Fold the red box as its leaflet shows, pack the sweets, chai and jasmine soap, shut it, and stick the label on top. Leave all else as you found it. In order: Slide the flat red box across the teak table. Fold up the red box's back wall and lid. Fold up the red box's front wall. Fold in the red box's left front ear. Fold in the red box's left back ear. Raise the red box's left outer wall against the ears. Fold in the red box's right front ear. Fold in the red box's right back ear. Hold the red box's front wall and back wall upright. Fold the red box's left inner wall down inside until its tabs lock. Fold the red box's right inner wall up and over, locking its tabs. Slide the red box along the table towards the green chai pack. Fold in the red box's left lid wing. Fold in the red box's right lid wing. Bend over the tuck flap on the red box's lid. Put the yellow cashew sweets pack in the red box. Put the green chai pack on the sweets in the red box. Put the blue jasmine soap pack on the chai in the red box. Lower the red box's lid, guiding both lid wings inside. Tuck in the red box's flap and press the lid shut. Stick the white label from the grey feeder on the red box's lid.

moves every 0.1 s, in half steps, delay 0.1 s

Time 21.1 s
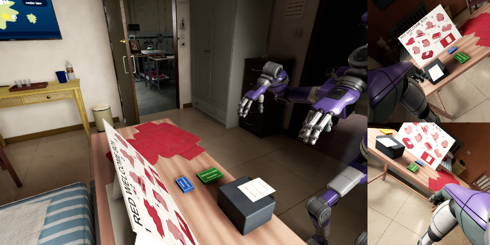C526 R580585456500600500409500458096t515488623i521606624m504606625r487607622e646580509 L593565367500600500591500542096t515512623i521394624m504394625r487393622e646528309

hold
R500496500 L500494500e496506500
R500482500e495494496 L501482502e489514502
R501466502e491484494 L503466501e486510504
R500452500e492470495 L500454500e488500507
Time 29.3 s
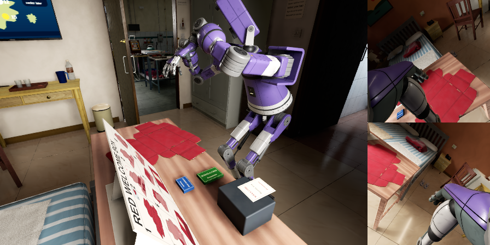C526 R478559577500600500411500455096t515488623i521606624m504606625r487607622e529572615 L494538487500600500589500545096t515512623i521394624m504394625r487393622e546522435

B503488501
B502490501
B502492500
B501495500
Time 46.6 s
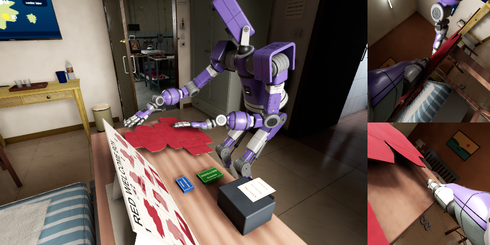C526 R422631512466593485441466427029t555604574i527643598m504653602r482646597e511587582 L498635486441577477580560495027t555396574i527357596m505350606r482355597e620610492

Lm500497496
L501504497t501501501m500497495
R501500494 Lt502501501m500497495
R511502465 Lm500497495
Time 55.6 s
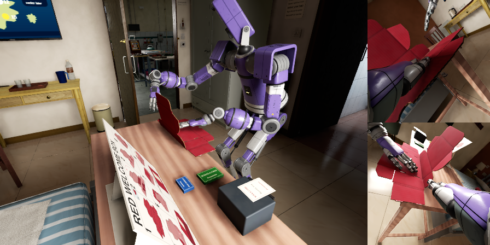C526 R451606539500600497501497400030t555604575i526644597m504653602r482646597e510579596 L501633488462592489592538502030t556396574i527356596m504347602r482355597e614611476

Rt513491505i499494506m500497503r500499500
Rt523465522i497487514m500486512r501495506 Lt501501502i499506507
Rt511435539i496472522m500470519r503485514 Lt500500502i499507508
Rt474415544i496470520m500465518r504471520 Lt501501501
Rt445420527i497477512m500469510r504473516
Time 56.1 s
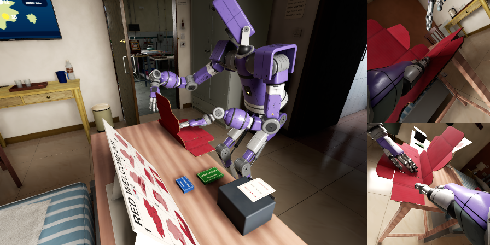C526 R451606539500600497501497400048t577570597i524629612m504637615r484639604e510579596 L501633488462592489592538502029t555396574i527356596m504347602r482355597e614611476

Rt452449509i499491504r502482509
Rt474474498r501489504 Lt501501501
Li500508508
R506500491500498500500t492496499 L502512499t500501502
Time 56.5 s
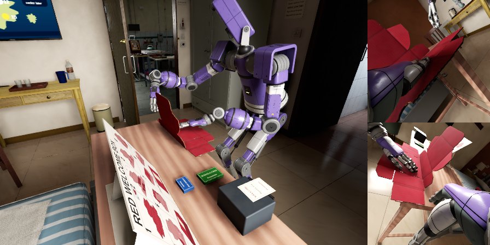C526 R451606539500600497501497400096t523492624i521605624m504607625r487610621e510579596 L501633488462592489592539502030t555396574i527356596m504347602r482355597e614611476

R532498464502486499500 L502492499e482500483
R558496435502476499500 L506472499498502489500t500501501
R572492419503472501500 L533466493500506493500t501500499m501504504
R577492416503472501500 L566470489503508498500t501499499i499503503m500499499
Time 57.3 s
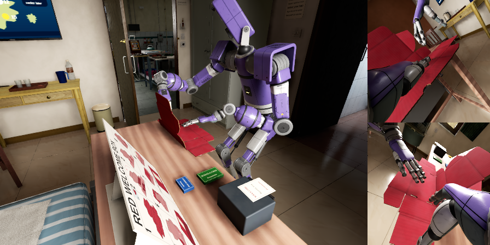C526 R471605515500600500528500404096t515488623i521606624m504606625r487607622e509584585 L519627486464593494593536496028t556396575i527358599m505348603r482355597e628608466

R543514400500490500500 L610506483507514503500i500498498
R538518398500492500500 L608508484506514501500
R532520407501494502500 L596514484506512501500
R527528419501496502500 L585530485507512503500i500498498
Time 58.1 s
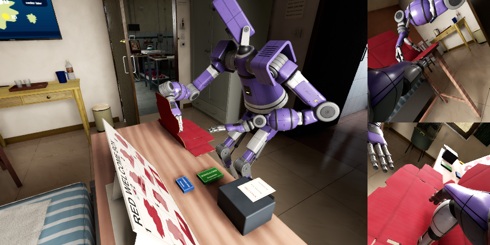C526 R484615483500600502538502407096t515488623i521606624m504606625r487607622e509588562 L553638480459591508589542482030t556396575i527355596m505347602r482355597e661582448

R497520507m499500501
R497524507
R497522507
Rm498498502
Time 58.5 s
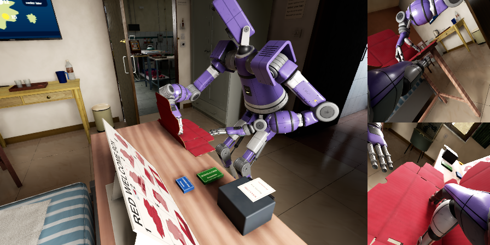C526 R484618483500600499538499408096t515488623i521606624m505608624r487607622e510589563 L554641479459591508589542482030t556396575i527355595m505347602r482355597e661582448

hold
Rm498497503
hold
Rm497496503
L497500499
Rm497496502 L496500498
Rm497495502
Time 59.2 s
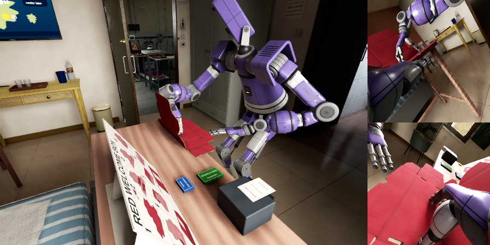C526 R484618483500600497538498408096t515487623i521606624m505608625r487607622e510589564 L554641479459591508589542482030t556396575i527355595m505347602r482355597e661582448

L497502499
hold
hold
Rt500501500m497495502 L487500491
Rm497494502 L471498483
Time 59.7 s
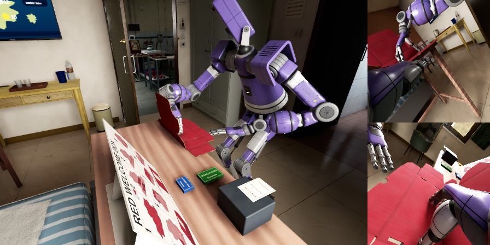C526 R484618483500600497538498408096t515487623i521606624m505608625r487607622e510589564 L553641479459591508589542482030t556396575i527355595m505347602r482355597e661582448

L460494478
Rt501501500 L458492479
Rt501502501m497494503 L469482484
Rt501503501 L479470489
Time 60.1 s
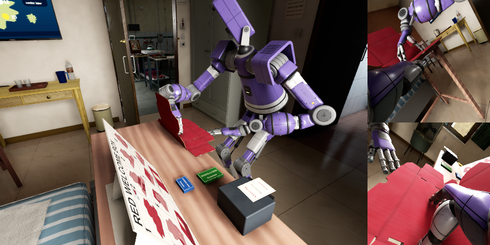C526 R484618483500600497539497408096t515487622i521606624m504607625r487607622e510589564 L546639475459591508589542482030t556396575i527355595m505347602r483356598e655585443

Rm497493503 L490458495
Rt501504501 L490450495500500500500
L487448494499500498500
Rt501504501 L483448492499500498500r499496496e480486465
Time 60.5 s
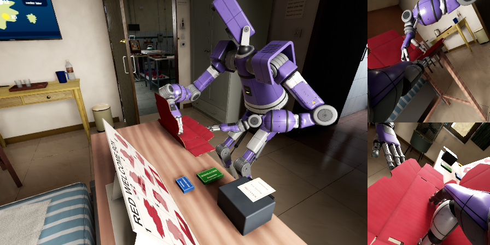C526 R484617483500600497539497408096t515488623i521606624m504608626r487607622e510589564 L544631474460591508589541482030t556396575i527355595m505347602r483359601e653583439

Rt501505501 L478454488498500497500r499495495e473488460
Rm497492502 L471458483498500497500m499498498r499494494e465494463
Rt501506501 L463466478498500497500m499498497e458500467
Rt501505501 L459476476499500494500r498492491e452502469
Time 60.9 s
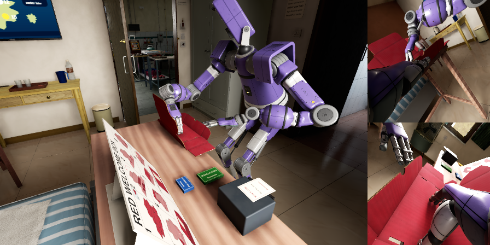C526 R484617483500600498538498408096t516489623i521606624m502608625r487607622e510589563 L540623472464593507591537481030t556396575i527355595m505348604r484362605e647581431

Rt500503500 L458486474498500489500m499498497r497491490e447504472
Rm499491502 L458496474497500488500m500499500r495491490
Rm499490502 L462508477497500488500r495493491
Rt500502501 L466516479497500488500m500501501r495493491
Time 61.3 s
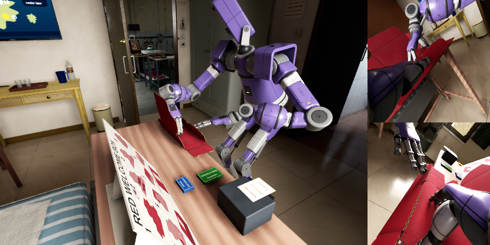C526 R484618483500600498538498408096t516490623i521606624m502608625r487607622e510589564 L532621467471596505593529480031t556396575i527355595m504345601r485356599e637582425

Rt500503501m500490502 L475518483498498489500m500500499r495494492
R499522506m500490502 L486514490r495495493
Rt500503501m500490502 L494508494m500499498r495496493
Rt500502500m501489502
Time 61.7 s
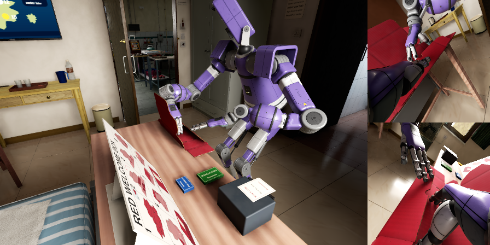C526 R484618483500600498538498408096t516490623i521606624m502608625r487607622e510589563 L529622465475597504595525480030t556396575i527355595m505347603r481350591e630584424

hold
Rm501489502 Lm498498497r501504506
Lm497498497r503505508
Rm501488502 Lm497498496r504505508
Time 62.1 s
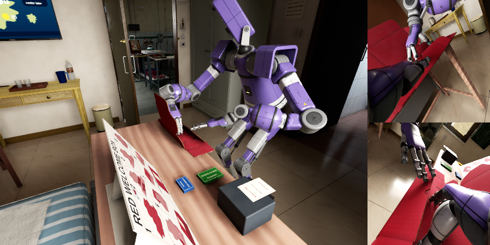C526 R484618483500600498538498407096t516490622i521606624m503608625r487607622e510589563 L529622465475597504595525480030t556396575i527355595m506348604r479350590e630584424

Lm496498496r503503505
Rm501487503 Lm496498495r503504505
Lm496497495r502504505e502516515
Rt499503501 Lm496497494r502504505e511536540
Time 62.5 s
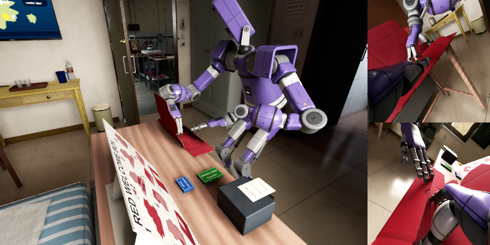C526 R484618483500600498538498407096t516490622i521606624m503608625r487607622e510589563 L528622465475597504595526480030t556396575i527355595m505347603r482352593e631584424

Rm501487503 Lm497498495r501505506e515552561
Rm502486503 Lm499499498r501506507e512556572
Lm501502503r500507507e509556579
L500510500m502503505r500507508e505554587
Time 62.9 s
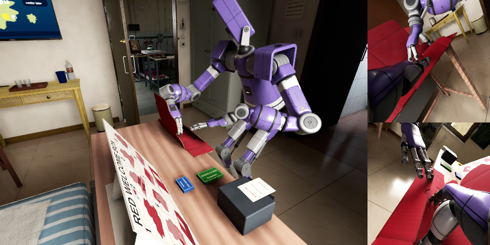C526 R484618483500600498538498407096t516489623i521606624m503607625r487607622e510589563 L528622465474597504595526480032t556396575i527355595m502345597r483353595e633592434

Lr500508508e498550591
Lr500507507e491548598
Lm501500501r500507508e484544602
Rm502486503 Lm501501502r499507508e477538606
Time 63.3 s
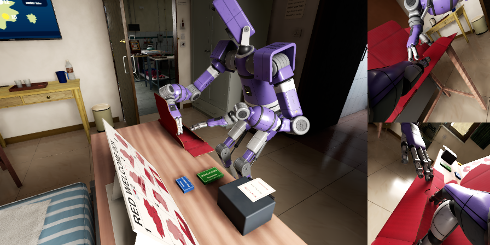C526 R484618483500600498537498407096t516489623i521606624m504607625r487607622e510589563 L528622465474596504594526480030t556396575i527355595m504347602r483354596e634602452

Rm502485503 Le470532603
Rt498503500 Lm501500500e475520573
Lr499508508
Lm500499499
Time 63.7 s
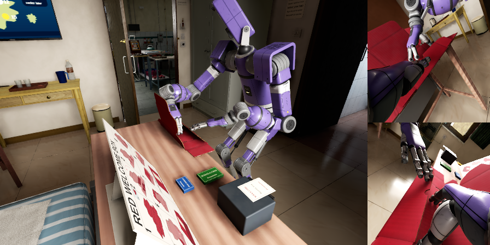C526 R484618483500600498537498407096t516490623i521606624m504608625r487607622e510589563 L528622465474596504594527480030t556396575i527355595m505347603r483355597e630608471

hold
Rm501484503
Lr499508508
Rm501484502
Rt500502501
R500522507510498501500
hold
Lr499508509
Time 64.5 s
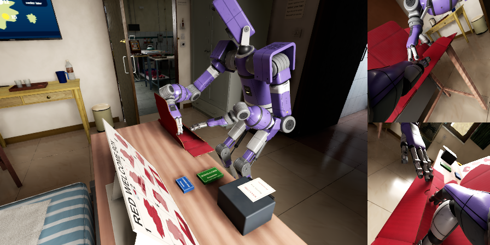C526 R484618482500600497538498407096t515490623i521606624m504606625r487607622e510589563 L528622465474596504594526480031t556396575i527355595m505346602r483355597e629608472

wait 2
Lr499508508
Lr499507507
Rm502484502
Lr499508508
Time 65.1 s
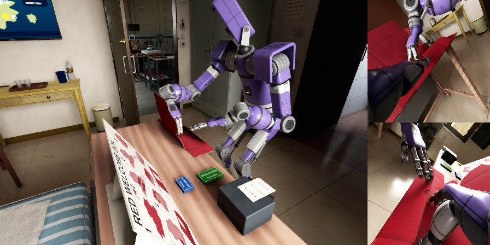C526 R484618482500600497538498407096t515490623i521606624m504607625r487607622e510589563 L528622465474596504594527480031t556396575i527355595m505346602r482355597e629608472

R499522510
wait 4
Rm502484503
hold
Rt500502500
hold
hold
Rt500502501 L529504517505500504500
Rm502483502 L557498530506500513500r499509508
L573504530508498516500e610456544
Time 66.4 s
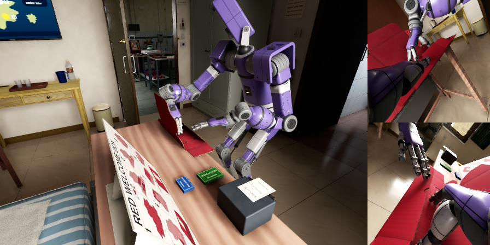C526 R484618482500600497538498408096t516490623i521606624m504607625r487607622e510589563 L532621467470595505593530480031t556396575i527355595m504346602r482360603e632607473

L573516515510498513500r500505503e605446529
Rt500502500 L573520492513498506500r501495496e593442498
L572514472517498501500r501493494e580440473
L565504452521496496500r501493494
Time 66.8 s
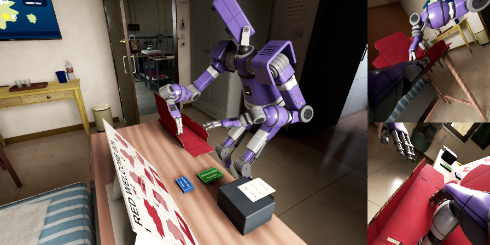C526 R484618482500600497538498407096t516490623i521606624m504607625r487607622e510589563 L546623468462592512591539484031t556396575i527355595m504346602r482361604e654597478

L559494440525494491500r500495495
L548486437530490488500
L535482438534488486500
Rm502487502 L518478446533486484500
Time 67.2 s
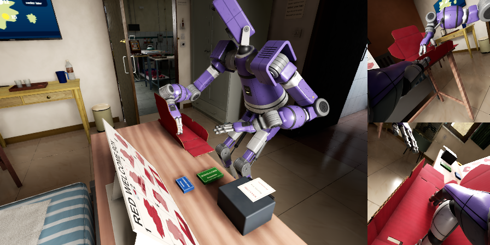C526 R484617483500600497538498407096t516491623i521606624m504602625r487607622e510589563 L558621457466590528593536496031t556396575i527355595m504346602r482355598e664587468

Rm501490503 L506476449533486484500
Rm501491503 L494474457533484484500
Rm501492503 L484474463529484486500
Rm501493502 L486484478518490491500e482508476
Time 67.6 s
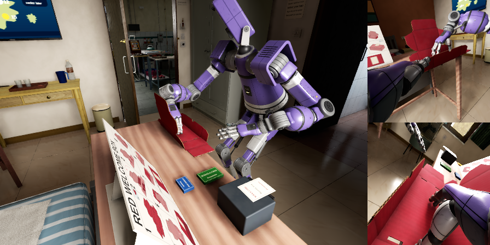C526 R484617483500600497538497407096t516491623i521606624m504602626r487607622e510589564 L559616448472585545596524513031t556396575i527355595m504346602r482355597e663585458

Rm501494502 L492494491507496496500
hold
Rm501495502
Rm501496502
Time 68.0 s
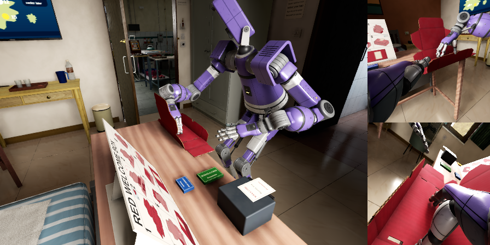C526 R484617483500600497538497407096t516491623i521606624m504602626r487607622e510589564 L558614446473583549596521517031t556396575i527355595m504346602r482355597e661586455

Rm501497502
Rm501498502 L500502500
Rm501498502 L501502502
Rm501499502
Rm501500502
hold
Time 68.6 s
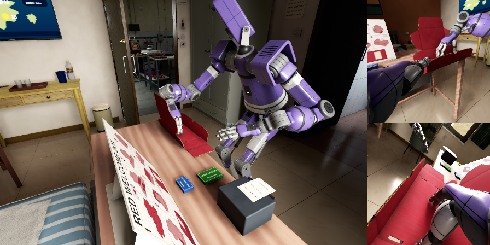C526 R484617483500600497538497407096t516492623i521606624m504603626r487607622e510589564 L558614446473583548596521517031t556396575i527355595m504346602r482355597e661586455

Rm501501501
Rt499501500m500501501
Rm500502501
hold
Rm500503501
Lt501500500i500501501
Rm500503501 Lt515514508i500508509m500505505r500505505
Rt500500501m500504501 Lt522541526i498521519m501515513r501533521
Lt505570541i498529523m502530519r505582513
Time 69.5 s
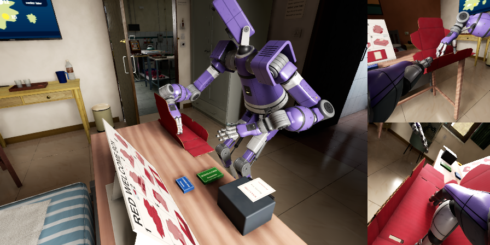C526 R484617483500600497538498407096t515493623i521606624m504604625r487607622e510589564 L558614446473583548596521517034t565404580i526360601m505350605r483359602e661586455

Rm500505501 Lt465587542i498528518m502534517r507594471
Rt500499499 Lt445574524m501530510r506563451
Rm500506501 Lt453546506i499510505
Rm500506500 Lt478522497
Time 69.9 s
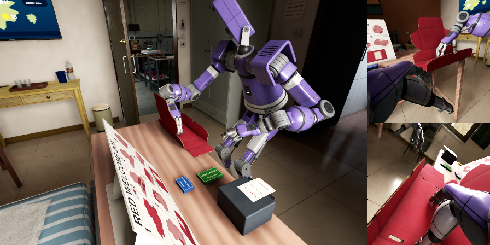C526 R484617483499600498538498407096t515493624i521606624m504604626r487607622e510589564 L558614446473583548596521517093t533498626i524391623m507390625r490459577e661586455

Rt500499500m500506500 Lt489509497m500502500r500501494
Rm500507500 Lr500500495
Lt496501500
hold
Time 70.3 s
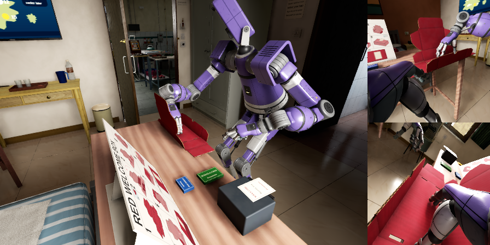C526 R484617483499600498538498407096t515494624i521606624m504605626r487607622e510589564 L558614446473583548596521517096t516513623i523396625m506394625r490460567e661586455

Rt501499500m500508500
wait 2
Rt501498499
Rm500509499
hold
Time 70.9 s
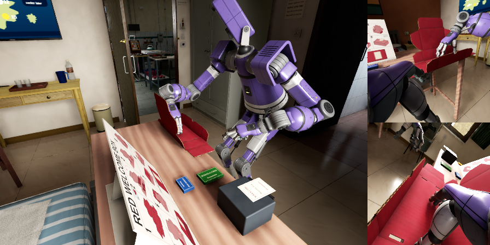C526 R483617483499600498538498408096t516494623i521606624m504605625r487607622e510589564 L558614446473583548596521517096t515512623i523396625m506394625r490460566e661586455

hold
Rt501499500
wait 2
Rm499505501
hold
Rm499504501
hold
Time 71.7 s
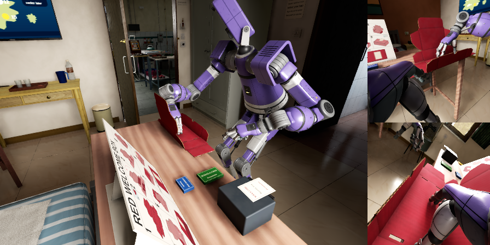C526 R484617483499600498538498408096t516493623i521606624m504608625r487607622e510589564 L558614446473583548596521517096t515512623i523396625m506394625r490460566e661586455

hold
Rm499504500
hold
Rm499503500
hold
hold
Rt502499500
Rm500502501
hold
hold
hold
Rm500501501
hold
hold
hold
Rm499501501
Rm499500501
hold
hold
hold
Rm500500502
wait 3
Rm499499501
hold
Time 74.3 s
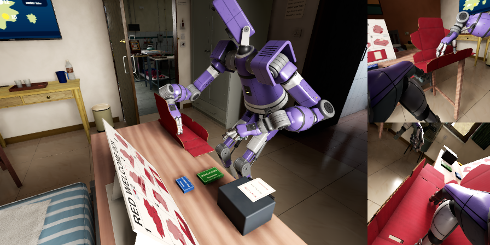C526 R484618483500600498538498408096t516492623i521606624m504607625r487607622e510589564 L558614446473583548596521517096t515512623i523396625m506394625r490460566e661586455

hold
hold
Rm500499502
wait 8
L493500497502498499500t500497501i500501500
Rm500498501 L471498492508486497500t500489502i500506501m500506500
L448494485514476496500t500484501i500510500m500512500
L436490484518470496500m500512500
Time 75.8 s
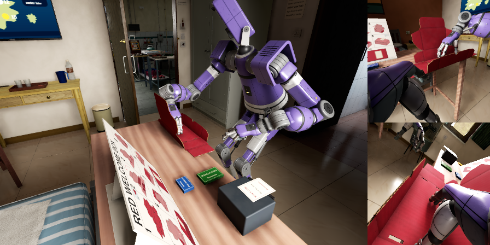C526 R484618483500600498538498408096t516492623i521606624m504607625r487607622e510589564 L556614446472582549596520521095t515508624i523401626m506395625r490460566e660586455

L436490484517468494500t500491500i500504498m500512500
L436490484517468494500t500490500i500506499m500512500
L436490484518468496500t500486500i500511500m500512500e442542506
L438492487517468497500i501512500m500512500
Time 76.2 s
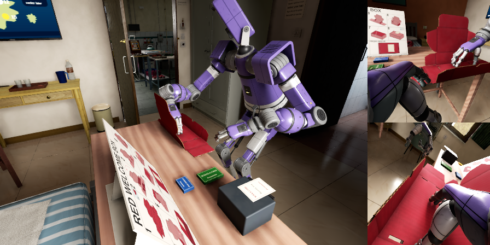C526 R484618483499600498538498408096t516492623i521606624m504607625r487607622e510589564 L543612443464577552589512544066t515492625i523410625m506412625r490460566e651593452

L438494492516470495500t500490500i500512500m500512500
Rm499498502 L443496500514474496500t500492500i500512500m500511500
L445500511512478497500t500498500i500505500m500505500
L454506531508486497500t500497500i500505500m500503500
